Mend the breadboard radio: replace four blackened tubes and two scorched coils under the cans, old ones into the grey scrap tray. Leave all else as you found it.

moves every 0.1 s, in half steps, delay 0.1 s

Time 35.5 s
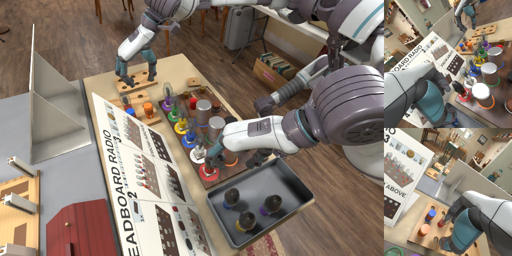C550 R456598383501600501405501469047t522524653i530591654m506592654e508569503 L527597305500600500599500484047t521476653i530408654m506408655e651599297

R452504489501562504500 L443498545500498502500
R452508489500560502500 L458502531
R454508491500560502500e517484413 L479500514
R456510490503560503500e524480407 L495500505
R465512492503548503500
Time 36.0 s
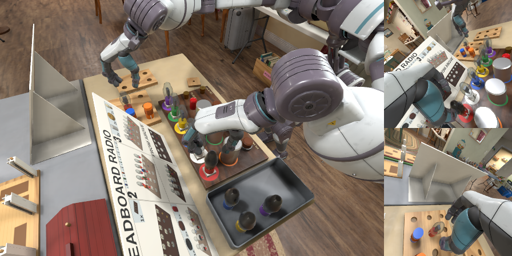C550 R443599380502600499403502526047t522524653i530591654m506592654e511566482 L515597314500600500599500485047t521476653i530408654m506408655e636601300

R476518496503532503500
R485514500500518502500
R494508500500506502500
hold
hold
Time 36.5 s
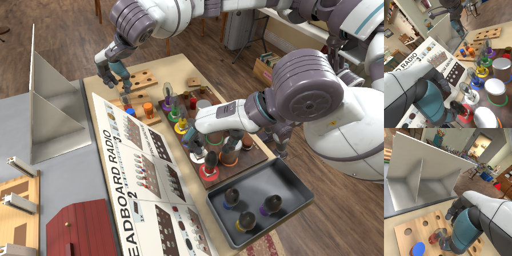C550 R438602379500600500411500546047t522524653i530591654m506592654e515564469 L515597314500600500599500485047t521476653i530408654m506408655e636602300

R502518500 L502518500500498500500
R500538500 L502538501
R500558500 L502554501
R500562500 L502560500
R500552500 L500552498
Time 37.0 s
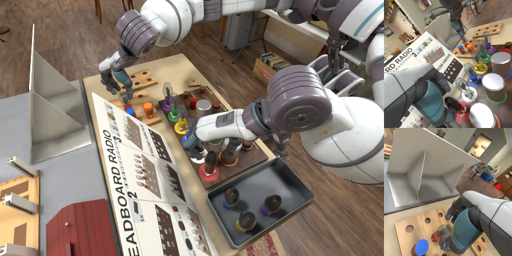C550 R438611379500600500411500546047t522524653i530591654m506592654e515569469 L516606314500600500599500486047t521476653i530408654m506408655e639605300

R500534500 L500534500
R500516500 L502516501
hold
L500500500
hold
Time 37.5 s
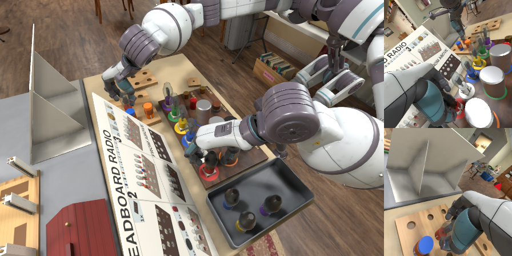C550 R438617379500600500411500546047t522524653i530591654m506592654e515574470 L516612314500600500599500486047t521476653i530408654m506408655e643608300

Rt500501500i500499500m500499500 Lt500497500i500501500m500502500
R500502500t500504500i500496500m500495500 Lt500494500i500504500m500505500
L500502500m500505500
Rt500504500i500496500m500495500 Lt500496500i500504500m500505500
Rt500503500i500496500m500495500 Lt500497500i500504500m500505500
Rt500503500i500496500m500495500 Lt500501500i500504500m500505500
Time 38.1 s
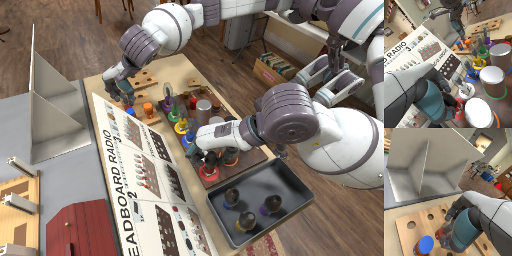C550 R438618379500600500411500546038t522528653i530587654m506586654e515574470 L516612314500600500599500486037t522470653i530412654m506414655e643608301

Rt500503500i500496500m500495500 Li500504500m500505500
Rt500499500i500496500m500495500 Lt500502500i500504500m500501500
Rt500503500i500499500m500499500 Lt500495499i500502499m500502499
Rt501513497i500494498m500497498 Lt501485497i500507498m500505498
R502496500t502524494i500489496m500495497 L500496500t502477494i500512496m501508497
